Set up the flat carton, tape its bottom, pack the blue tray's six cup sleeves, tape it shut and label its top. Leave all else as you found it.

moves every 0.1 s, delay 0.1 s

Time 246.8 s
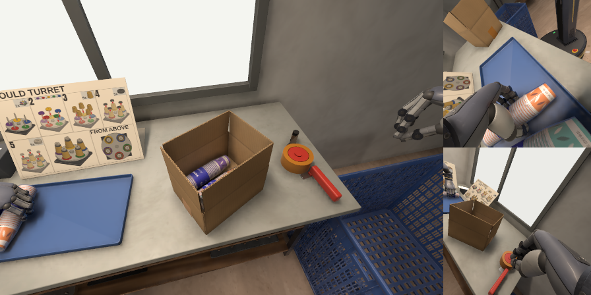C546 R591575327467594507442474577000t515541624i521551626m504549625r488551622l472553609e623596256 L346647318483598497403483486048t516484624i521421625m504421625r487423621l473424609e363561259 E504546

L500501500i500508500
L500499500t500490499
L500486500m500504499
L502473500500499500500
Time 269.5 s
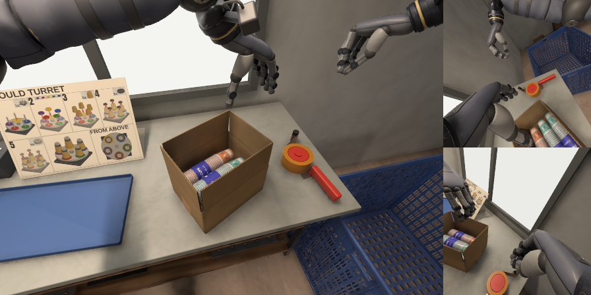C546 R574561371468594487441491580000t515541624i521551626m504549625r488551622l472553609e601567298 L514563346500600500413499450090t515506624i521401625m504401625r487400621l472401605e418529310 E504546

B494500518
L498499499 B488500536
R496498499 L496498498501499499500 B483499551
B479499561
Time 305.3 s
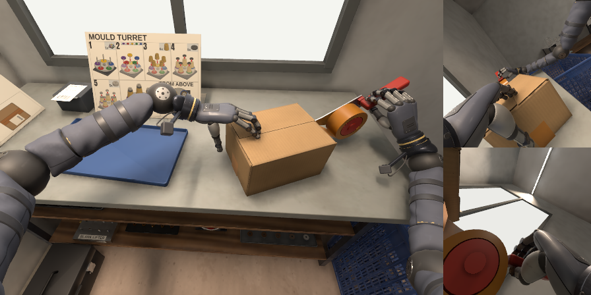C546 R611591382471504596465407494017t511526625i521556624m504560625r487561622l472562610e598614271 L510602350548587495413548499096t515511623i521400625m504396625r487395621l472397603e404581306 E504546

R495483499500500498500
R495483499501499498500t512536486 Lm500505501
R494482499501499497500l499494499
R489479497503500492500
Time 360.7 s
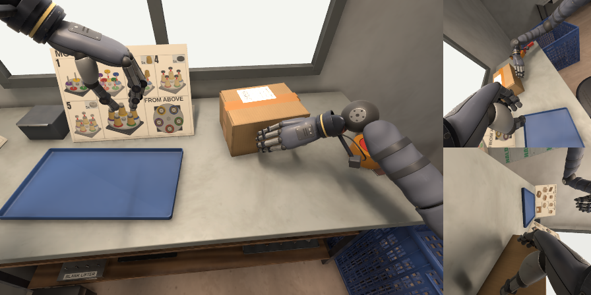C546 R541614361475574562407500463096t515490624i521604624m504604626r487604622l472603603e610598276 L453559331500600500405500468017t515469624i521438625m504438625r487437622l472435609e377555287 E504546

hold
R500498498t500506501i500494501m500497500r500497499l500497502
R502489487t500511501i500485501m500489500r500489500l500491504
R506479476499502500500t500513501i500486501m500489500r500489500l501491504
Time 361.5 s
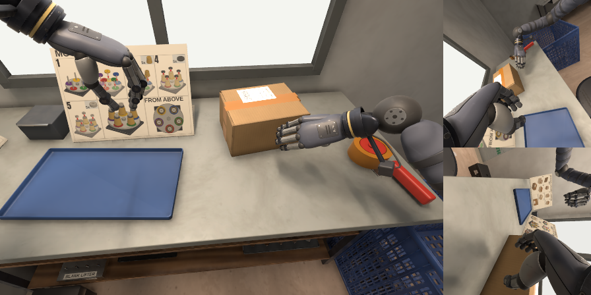C546 R552602349487578561402498482062t515508625i521583626m504586626r488586622l472589609e620592267 L453559331500600500405500468017t515469624i521438625m504438625r487437622l472435609e377555287 E504546

R542473481491526501500t500509500i500495500m500493500r500494500l500496500
R543473481491526500500t500507500i500497500m500494500r500495500l500498500
R543473481490526500500t500502500r500497500
R543473482490527500500t500500499i500498499m500499499r500497500
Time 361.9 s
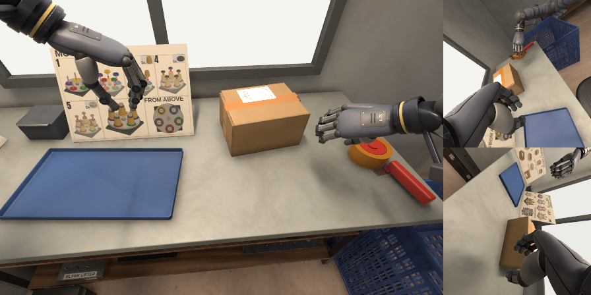C546 R572591339510586550403498522043t515518625i521575626m504576626r488577622l472578609e631580254 L453559331500600500405500468017t515469624i521438625m504438625r487437622l472435609e377555287 E504546

R542474482491527500500t500501500i500499500m500499500
R543474482491526501500
R544476482492526502500
R544479483492527503500
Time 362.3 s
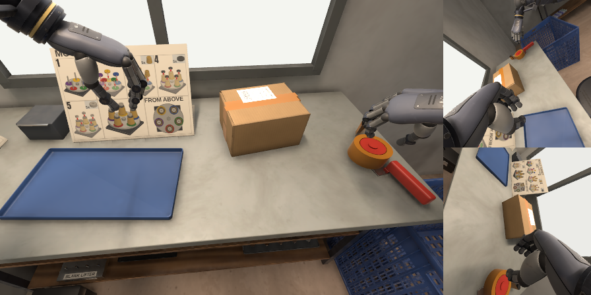C546 R591579330525592530419502559041t515519625i521574626m504575626r488575622l472577609e636568243 L453559331500600500405500468017t515469624i521438625m504438625r487437622l472435609e377555287 E504546

R545483483493527505500
R545487483495526506500
R545489483496526507500
R545490483496526508500e498473468
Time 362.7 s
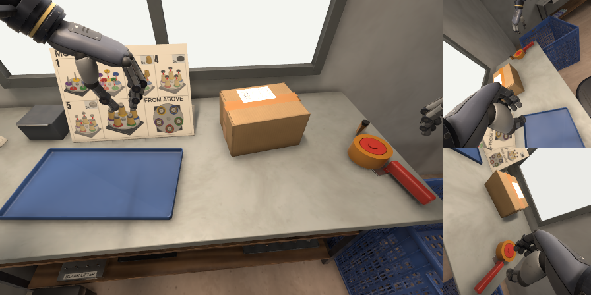C546 R611573322525596511449503586041t516519625i521574626m504575626r488575622l472577609e638556230 L453559331500600500405500468017t515469624i521438625m504438625r487437622l472435609e377555287 E504546

R545491483496526508500
R546491484497527508500
R546491484497527508500
R546491483496526508500
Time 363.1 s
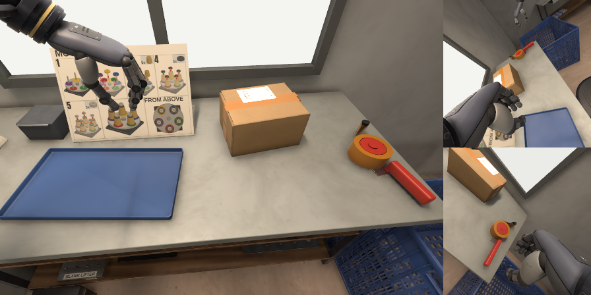C546 R631568314514599498488504599041t516519625i521574626m504575626r488575622l472577609e636545218 L453559331500600500405500468017t515469624i521438625m504438625r487437622l472435609e377555287 E504546

R545491482496526507500
R543492483497525507500
R535493487497520506500
R524495491498513504500
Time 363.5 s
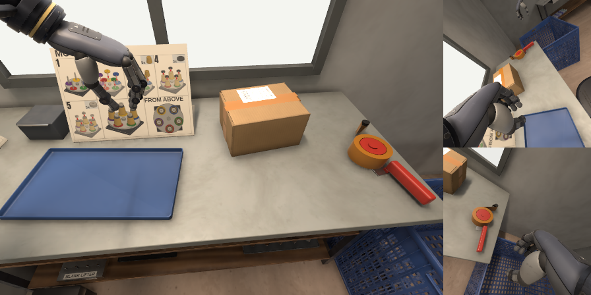C546 R650565306499600490525510596041t515519625i521574626m504575626r488575622l472577609e635541213 L453559331500600500405500468017t515469624i521438625m504438625r487437622l472435609e377555287 E504546

R512498496499507501500
hold
hold
hold
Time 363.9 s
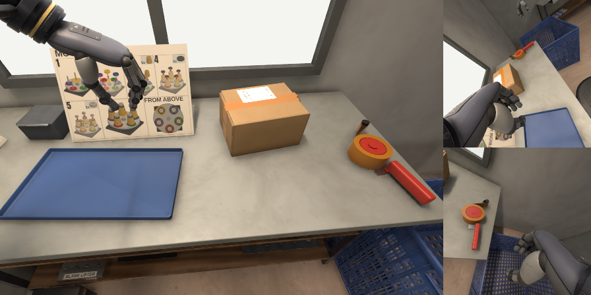C546 R655564305496599489534512593041t515519625i521574626m504575626r488575622l472577609e635541214 L453559331500600500405500468017t515469624i521438625m504438625r487437622l472435609e377555287 E504546

hold
hold
R500498500 L500498500
R500492500e500493500 L500492500e500491499
R500485500e500485500 L500485500e499483499
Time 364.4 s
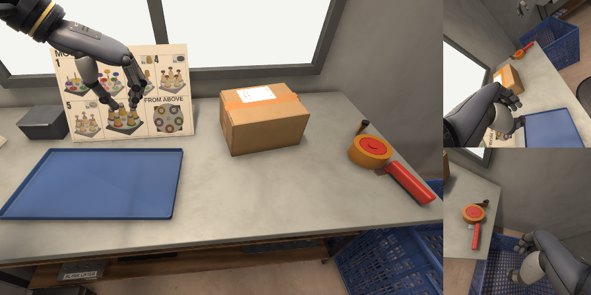C546 R655563305496599489534512593041t515519625i521574626m504575626r488575622l472577609e635541214 L453558331500600500405500468017t515469624i521438625m504438625r487437622l472435609e377555287 E504546

R500478499e500481501 L499478499e500479500
R499477499e501483503 L499477499e501480502
R499478500e501482502 L500478500e501480502
R500479501e500478501 L501479500e500478500
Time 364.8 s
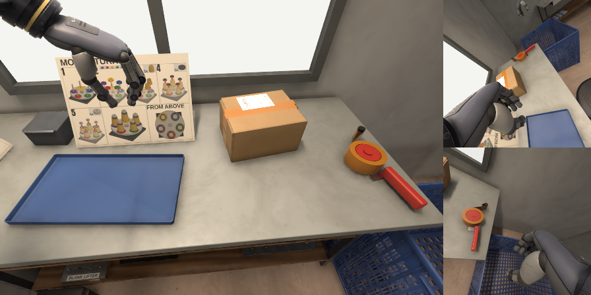C546 R654562305496599489533512593041t515519625i521574626m504575626r488575622l472577609e635542215 L453557331500600500405500468017t515469624i521438625m504438625r487437622l472435609e377555287 E504546

R500480500e500479500 L500481500e500479500
R500479499e500479500 L499479500e500480500
R500479500e500479500 L500479500e500479500
R500480500e500479500 L500480500e500479500
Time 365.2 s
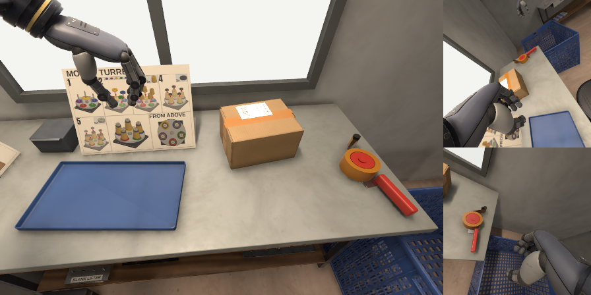C546 R654562305496599489533512593041t515519625i521574626m504575626r488575622l472577609e635542215 L453557331500600500405500468017t515469624i521438625m504438625r487437622l472435609e377555287 E504546

R500484500e500478498 L500484500e499481499
R500490500e499482497 L500490500e498486498
Re499491498
hold
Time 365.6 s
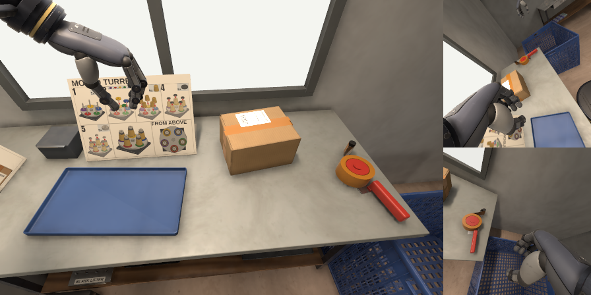C546 R654564305496599489533512593041t515519625i521574626m504575626r488575622l472577609e635541214 L453559331500600500405500468017t515469624i521438625m504438625r487437622l472435609e377555287 E504546

hold
L500499500
hold
hold
B500500504
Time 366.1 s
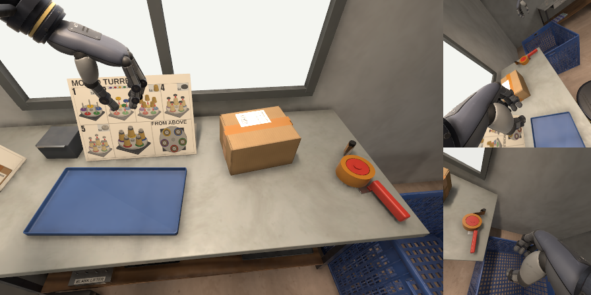C546 R654564305496599489533512593041t515519625i521574626m504575626r488575622l472577609e634540214 L453559331500600500405500468017t515469624i521438625m504438625r487437622l472435609e377554286 E504546

B500500510
B500500517
B500500522
B500500527
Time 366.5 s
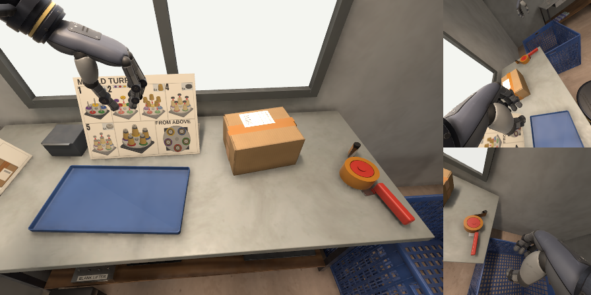C546 R654564305496599489533512593041t515519625i521574626m504575626r488575622l472577609e634540214 L453559331500600500405500468017t515469624i521438625m504438625r487437622l472435609e377554286 E504546

R499499501 B500500533
B500500538
L499500500 B500500542
B500500547
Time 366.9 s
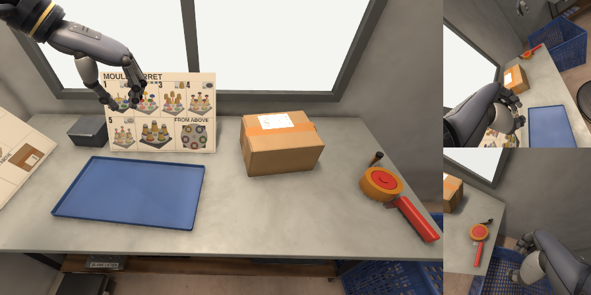C546 R654564305496599489533512593041t515519625i521574626m504575626r488575622l472577609e635541214 L453559331500600500405500468017t515469624i521438625m504438625r487437622l472435609e377554286 E504546

B500500552
R499500500 L499500499 B500500556
B500500560
B500500564
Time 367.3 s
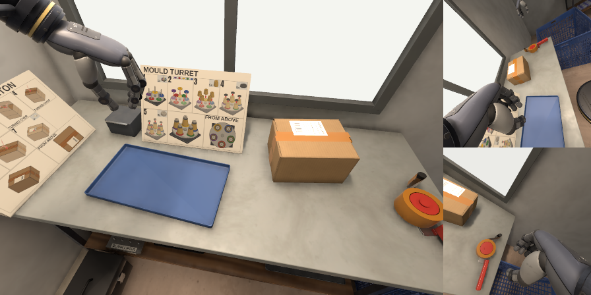C546 R654564305496599489533512593041t515519625i521574626m504575626r488575622l472577609e635541214 L452559331500600500405500468017t515469624i521438625m504438625r487437622l472435609e377554286 E504546

R499499500 B500500567
B500500570
B500500574
R500500500500499500500 B500500577
